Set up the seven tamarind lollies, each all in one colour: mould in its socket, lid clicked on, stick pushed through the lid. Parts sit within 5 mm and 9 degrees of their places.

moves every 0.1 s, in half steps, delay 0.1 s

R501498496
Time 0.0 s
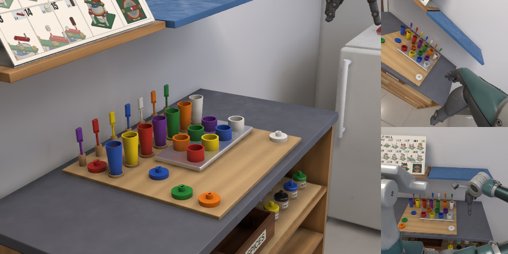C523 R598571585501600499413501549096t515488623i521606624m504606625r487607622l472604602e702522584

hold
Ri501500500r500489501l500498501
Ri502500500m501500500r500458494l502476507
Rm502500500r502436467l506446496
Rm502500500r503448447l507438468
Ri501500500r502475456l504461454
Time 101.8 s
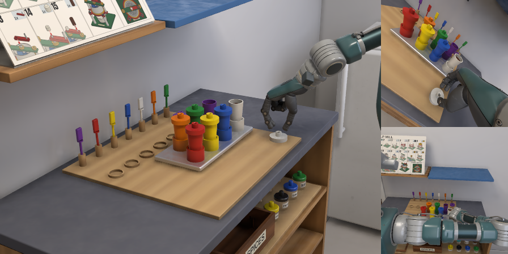C523 R556641588496600502411496545023t514528625i524566626m506565625r490540566l478539559e656563583

R503526497t501506500i500494500m500496501
R501516496t500506500i500494500m500495500
R500508498t500506500i500494500m500494500
Rt500505500i500494500m500494500
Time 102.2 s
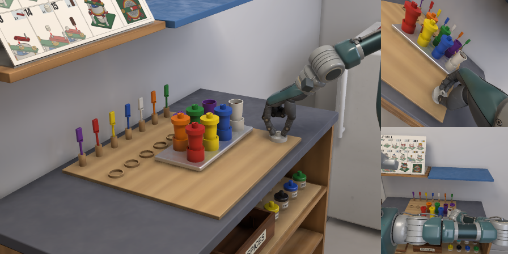C523 R557644587497600501410497544013t515533625i524560626m506561626r490540566l478539559e655564584

Rt500506500i500494500m500494500
Rt500501499i500493499m500499499
Rt500507498i499497499m500497498
Rt501512496i499497498m500495497r500500498l501500498
Rt501516495i498496498m500493497r500500497
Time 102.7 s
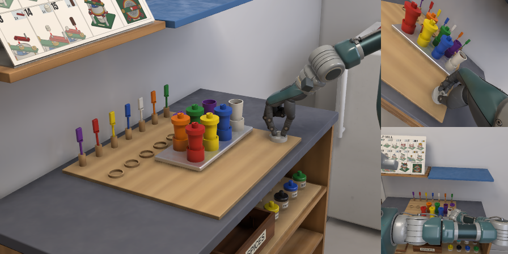C523 R557644587497600501410497544008t515534625i524555626m506558626r490540566l478539559e655564584

Rt501514495l501500497
R500502498i499494498r500500497
R498488500t501513496r500500497l501500498
R492466500l500500498
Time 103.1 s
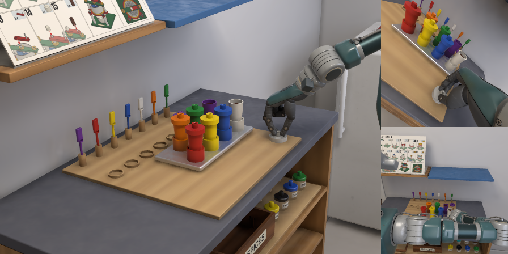C523 R557644588497600501410497544006t515536624i524556626m506558626r490540562l479539556e655564584

R480434506502502502500r500500497l500500498
R467412511
R453400517r500501497l500501498
R442402520
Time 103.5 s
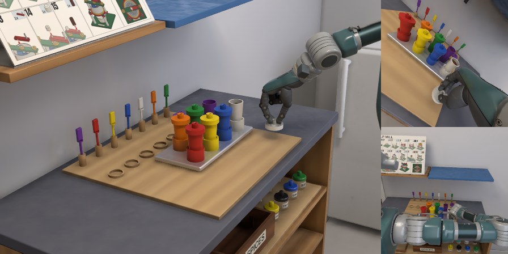C523 R552631590496600502411496545006t515536625i525556626m506558626r490540559l479539554e654563584

R431418526
R418440531500500502500r500501498l500501498e429522526
R418464531e428520523
R431480526
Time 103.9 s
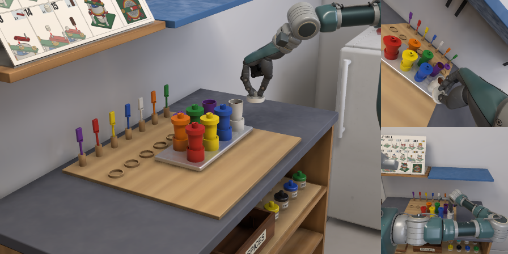C523 R537617596496600501411496544006t515536625i525556626m506558626r490541557l478541552e641567589

R458494516r499501499l500501500
hold
R498498500
hold
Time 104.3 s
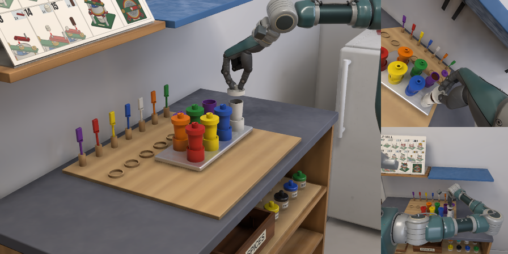C523 R529615599496600501411496544006t515536625i525556626m506558626r490542556l478542551e636569590

hold
hold
hold
R501516496
R499532494502500500500
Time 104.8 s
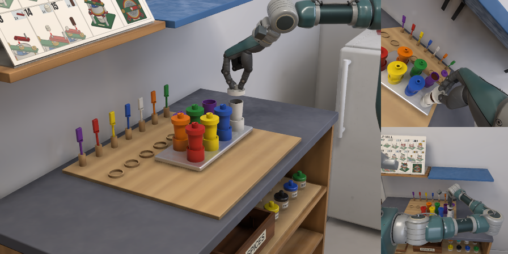C523 R529615599496600502411495545006t515536625i525556626m506558626r490542556l478542551e636569590

R499534494
R501522496
R500514498
R500516498
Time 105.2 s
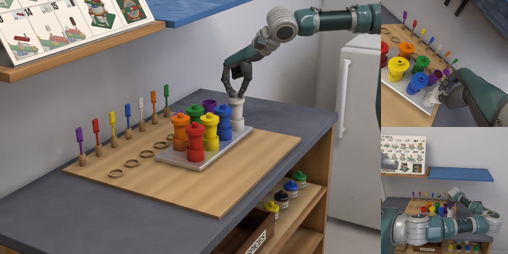C523 R529622599496600502411495544006t515536625i525556626m506558626r490542556l478542551e636571590

R500520498498500498500
R498524498497500495500
R498530498495500493500
R498538498496500491500
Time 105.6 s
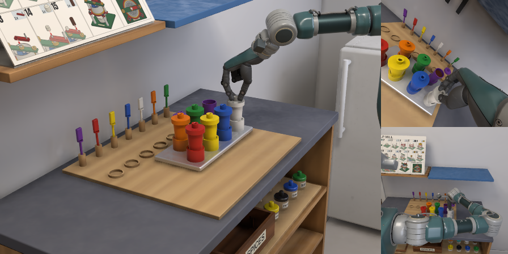C523 R529623599497600501411496545006t515536625i525556626m506558626r490542556l478542551e635571590

R500538498
hold
hold
R501526496t501506498i499497499m500497499
R501514496t500501500i500500501m500499500
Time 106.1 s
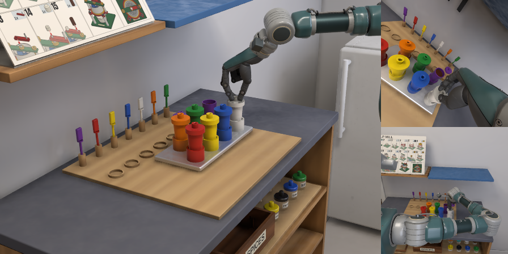C523 R529623599499600500411499545006t515536624i525556626m506558625r490542556l478542551e633572590

R500504498t500499500i500501500m500501500
R500496498500502498500t500498500i500503500m500502500
R498482500500508500500t500498500i500504500m500503500
R491470504502514502500t500498500i500504500m500504500
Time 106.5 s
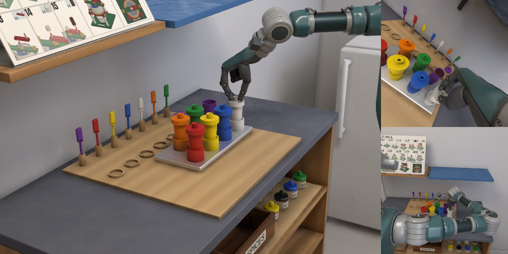C523 R529623599500600499411501546010t515533625i525557626m506560626r490542556l478542551e633572590

R478468516502522502500t500494500i500509500m500507500r500500503l501498502
R464482527502530500500t500495500i500507500m500505500r500499503l500499503
R448502540502536500500i499505500r500498507l501498505e436514505
R439520548502540500500l500499503e422516502
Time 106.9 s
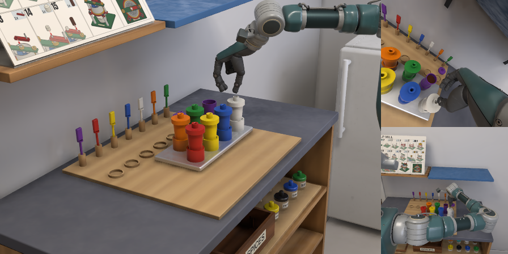C523 R522619605499600500422499563023t515528625i524566626m506566626r490541560l478540554e624573591

R434534551502542502500
R434544551502542502500r500500502l500500502
R436556550502542500500r500500502
R434560549504542501500r500500502
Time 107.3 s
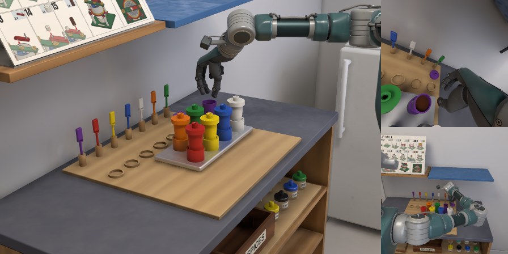C523 R508627616499600501443499582023t515528625i523566626m506566626r490540564l478540557e606578590

R428562552504540501500r500500502l501500502
R424558551504536501500
R434542543502526500500
R451526530502516500500l500499501
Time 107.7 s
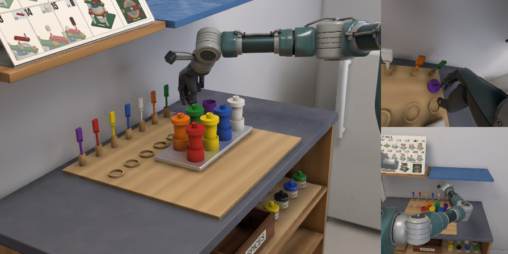C523 R493639627499600502465498594023t515528625i523566626m506566626r490540566l479540559e584584582

R474508517504508501500
hold
hold
R502500498
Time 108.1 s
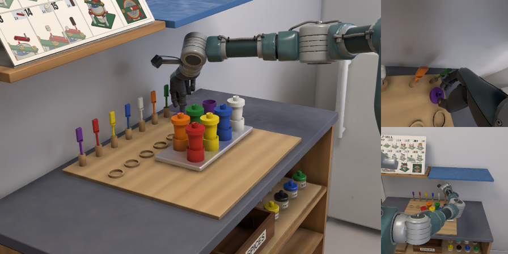C523 R490640630499600504468496595023t515528625i523566626m506566626r490540566l478539560e578584579

hold
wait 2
R501498496
hold
R501504496
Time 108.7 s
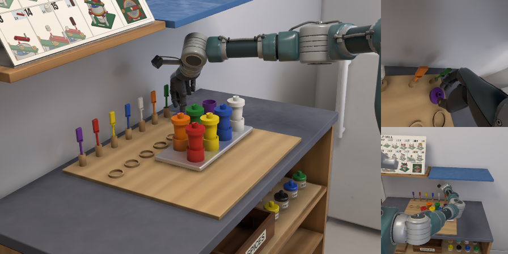C523 R490640630499600504468496595023t515528625i523566626m506566626r490540566l478539560e578584579

R500518498498500502500
R500524498t500506500i500494500m500494500
R500520498
R501510496t500506500i500493500m500494500
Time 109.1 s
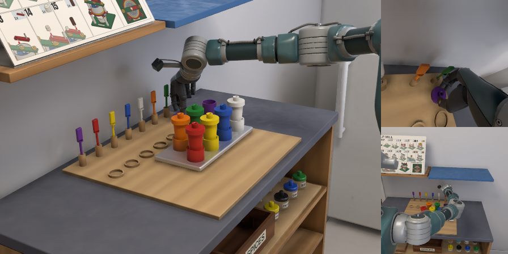C523 R489644630499600503468497595018t515530625i524563626m506564626r490540566l478539560e577585577

Rt500505500i500493500m500494500
Rt500505500i500493500m500497500
Rt500506499i500493499m500499499
Rt500504498i500497498m500496498
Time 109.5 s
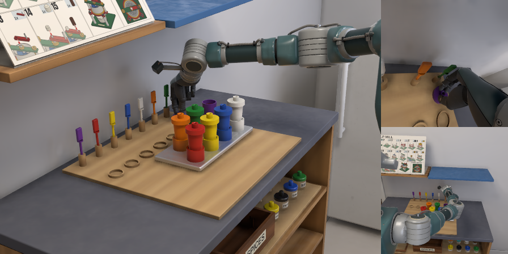C523 R489644630498600503468497595009t515534625i524557626m506560627r490540566l478539560e577586577

Rt501509497i499497498m500494497r500501498l501501499
Rt501512496i499496498m499491497r500500497l501500497
Rt501513496
Rr500500497l501500497
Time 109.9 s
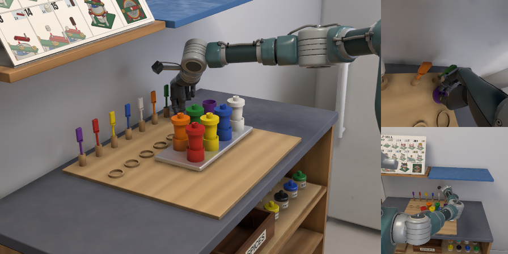C523 R489644630498600503468497595006t515536624i524554625m506559626r490540564l479539558e577586577

Rr500500497l501501497
R505494495500494500500e507492508
R512484492500488500500r500500497l500500498
R526468483502478500500t500509497i499498499l500500498
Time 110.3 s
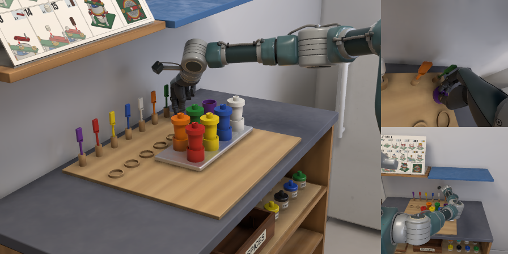C523 R490644629499600502466497594005t515536624i524554625m506559626r490540561l479540555e579584579

R541456472502468500500t500508498m500493497r500501497l500500498
R555450463502462500500l500501498
R560444460500458500500t500510497r500501498
R554442458500458500500t500511496i499497499m500492496r500501498l500501499
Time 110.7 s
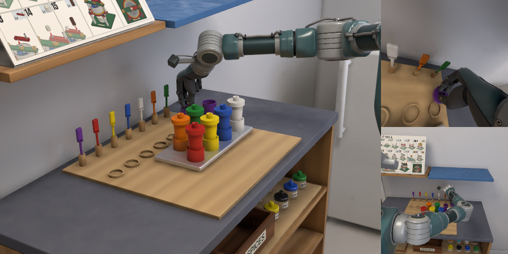C523 R497637625498600503449496586006t515536625i524554625m506559626r490541558l479540552e592583585

R546438459500458500500t500512496l500501499
R538438457500458500500r500501499
R530438455500458500500r499502499
R523442441500460500500
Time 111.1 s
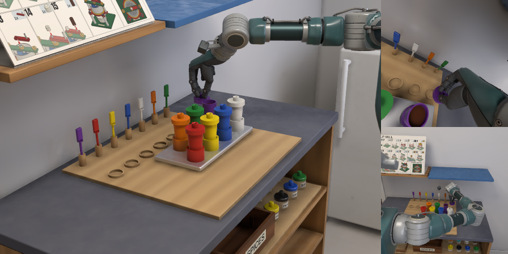C523 R507624616497600503424496565006t515536624i523554625m506559626r490542556l478541551e611577591

R518450426500462500500e538476506
R514466425500472500500t500510497i500498499m500493497
R511480439498482500500t500511496i499497499m500492497
R506492462t499510497i499498500m500493497
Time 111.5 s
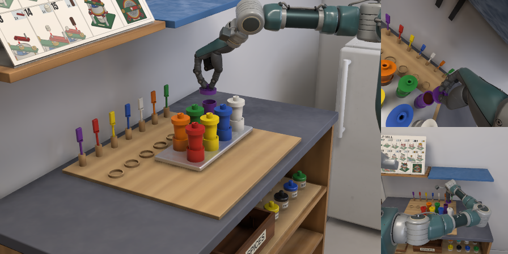C523 R510616604496600503412495547006t515536624i524554625m506559626r490543556l478541551e617573592

Rt499508497i499499500
R501500496500500500500
Ri500498499
hold
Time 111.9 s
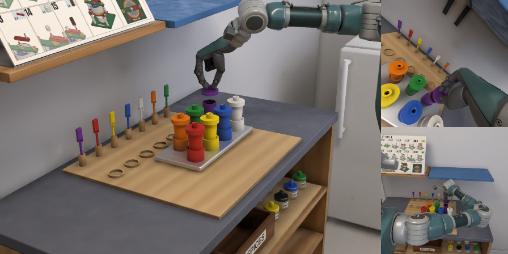C523 R511615600496600502410496544006t515535624i523554625m506559626r490543556l478541551e617573592

hold
R499516496
R499532494
R499534494
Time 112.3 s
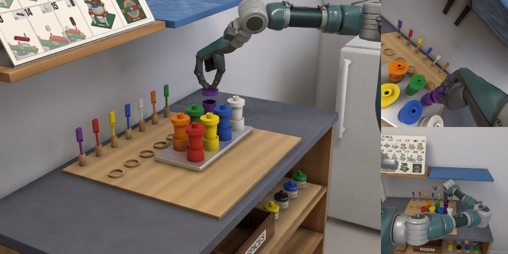C523 R511616600496600502410496544006t515535624i524554625m506559626r490543556l478541551e617574591

R499520496
R501516496
R501518496
R500520498500500498500
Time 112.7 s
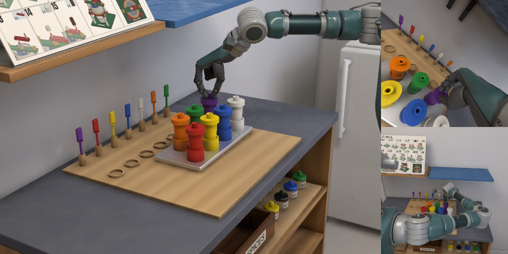C523 R511623599496600502410496544006t515535624i524554625m506559626r490543556l478541551e617576591

R498522498499500496500
R498530498497500493500t500510497
R500538498496500491500t500511497m500492497
R500540500t502512497i499496498m500493497
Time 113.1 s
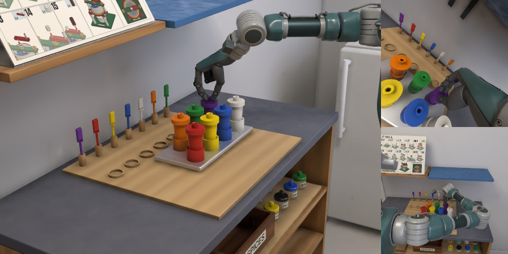C523 R511623599497600501410497544006t515535624i524554625m506559626r490543556l478541551e616576591

hold
hold
R502526498t501509497i499497499m499495498
R502514498t500503500i500499500m500498500
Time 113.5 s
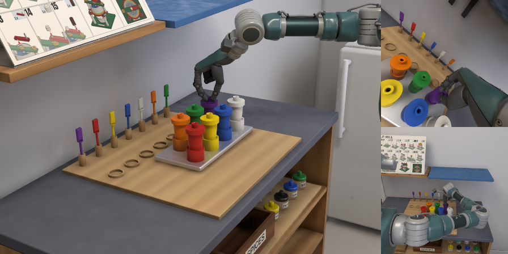C523 R511624599499600500410499544006t515535624i524553624m507559625r490543556l478541551e615577591

R500506498t500499500i500501500m500501500
R500496498t500498500i500501500
R490478498t500498500i500502500m500502500
R482462498t500497500i500503500m500502500
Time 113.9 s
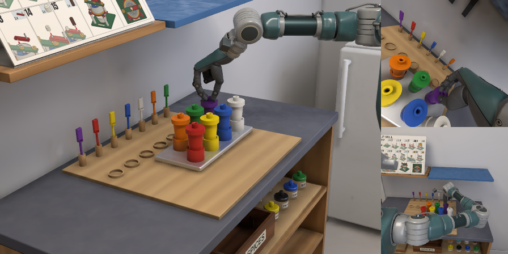C523 R510623600501600500410501544009t515533624i524554625m507560625r490543556l478541551e614576591

R484464497t500494500i500508500m500506500r500499501l500499501
Rt500495500i500509501m500505500r500499502l501498503
Ri500508501r500498506l501498505
Rr500499504
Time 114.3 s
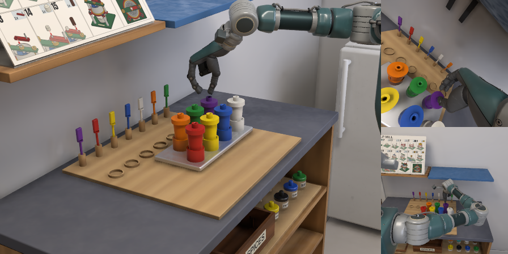C523 R508618600501600500410501544021t515528624i524562625m507566625r490542558l478540553e612575591

Ri500502500
Rr500498503l500500502
Ri500501500r500500502
Rt500496501i499506501m499496498l500500502
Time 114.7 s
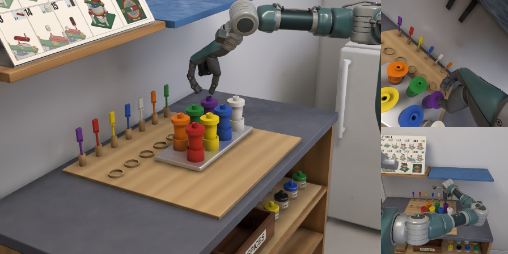C523 R508618600501600500410501544023t515528624i524565625m507566625r490540563l478539557e612575591

Rt500484503i498519503m498484486r500501501
Rt500471501i495529501m499479469r500500502l501500502
Rt501467498i496533497m501481459r500500502
Rt500474496i494522495m501492467r500500502
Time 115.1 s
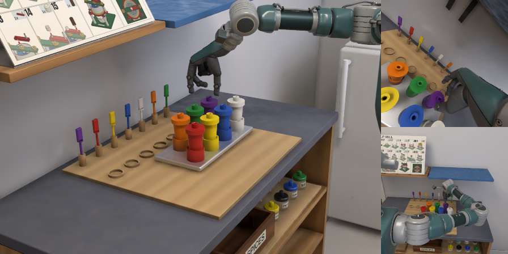C523 R508618600501600500410501544052t515502626i520594627m505544595r490541565l479539559e612575591

Rt500486497m501499480
hold
Ri499501500m500501496
hold
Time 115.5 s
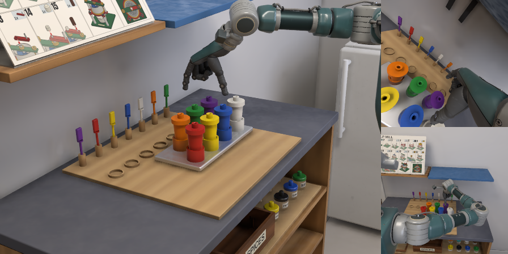C523 R508618600501600500410501544071t515488623i516606623m506543575r490541566l479539559e612575591

hold
R482494496503502507500t500507502i499492502
R459492493507504514500t500513502i499486502e478504497
R424494490512504521500t501516501i500483501e457512493
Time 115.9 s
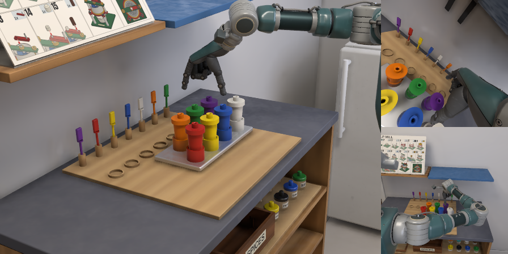C523 R504618600496600502411496545062t515494624i515598625m506544574r490541566l479539559e610576591

R402502489515506526500t500512500i500488500e437522487
R391516493516508530500t500509500i500489500e428532481
R391528501518508532500t500510500i500488500
R396526519516508530500t500513500i500488500
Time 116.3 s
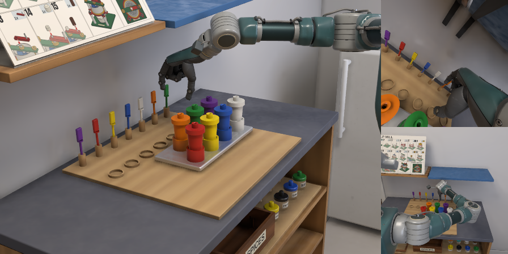C523 R482620599478597512416475548039t515509625i515582626m506544574r490541566l479539559e597581587

R401514532513506523500i500488500
R419502536509504514500t500509500i500488500
R441494528506502509500t500508500i500495500
R470492518t500510500i500494500
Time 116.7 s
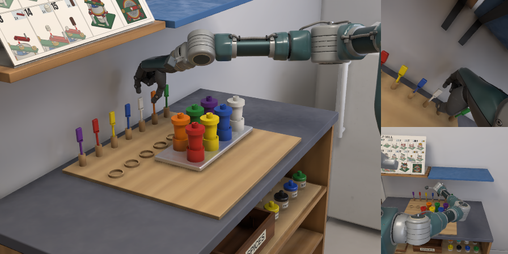C523 R465622606468593519421462548020t515521625i515568626m506543574r490541566l479539559e583585581

R491496506t500501499i500495499
Rt501505498i501489498m500500498r500500498l500500498
Rt500503500i500499500m500500501r500499500l500500501
R501498496t500505500i500498500m501500500l500499500
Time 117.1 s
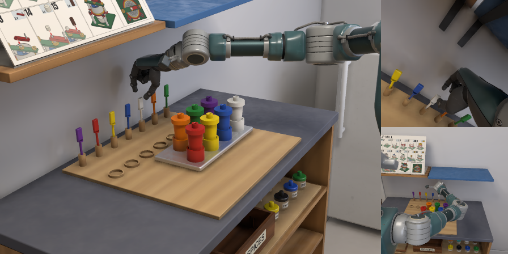C523 R464621607467592520421461548010t515527624i516561624m506543573r490540565l479539559e582585580

Rt499498501i499504501m500500501l500500501
Rt500499500i500501500r500500501
Rt500501500i500502500
Rt500502500i500501500
R501508496
R501526494502500500500
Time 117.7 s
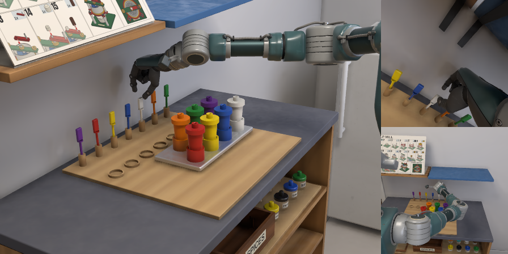C523 R463622607467592520421461548010t515529624i516564625m506543574r490540566l478539560e582585580

R501536494
R501534494
R501522496t500505500i500496500
R501514496
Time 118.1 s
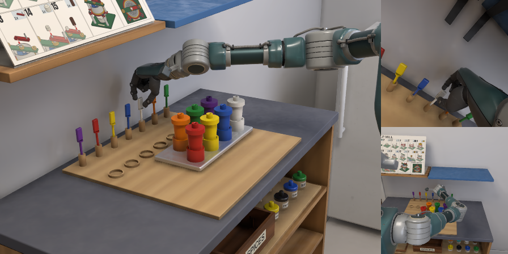C523 R463629607466592520421461548009t515530624i516564625m506543574r490540566l478539560e582589579

R500504498i500496500
Rt500504500i500496500
Rt500504500i500496500
Rt500504500i501495500
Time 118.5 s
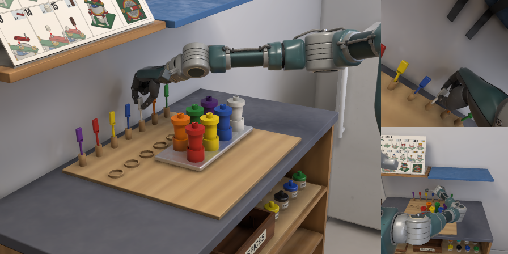C523 R463629607466592520421461548001t515535624i516559625m506543574r490540566l478539560e582589579

Rt500505500i501495500
Rt500503499i500497499
Rt501507497i501493497m500500497r500500498l501500498
Rt501508497i501492497r500500497
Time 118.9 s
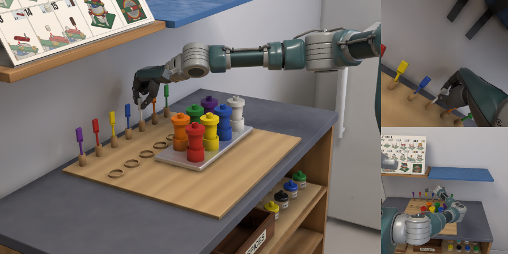C523 R463629607466592520421461548000t515536625i516557625m506544574r490540566l479539559e582589579

Rt501510497i502491497m500500497l501500497
R501494496m500500497r500500497
R501480496m500500497r500500497l501500497e497482505
R500464498m500500497r500500497e498476508
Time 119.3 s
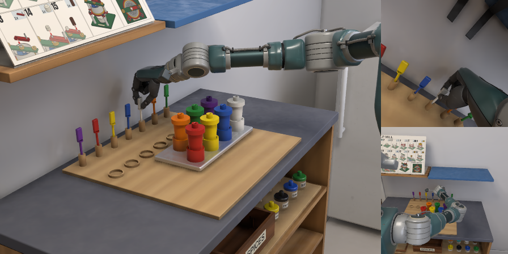C523 R463629607467592520421461548000t515537624i517556625m506544570r490540563l479539557e582589579

R502458498e498478508
R503466497m500500497r500501497l500500498e499488504
R505478495
R508488493
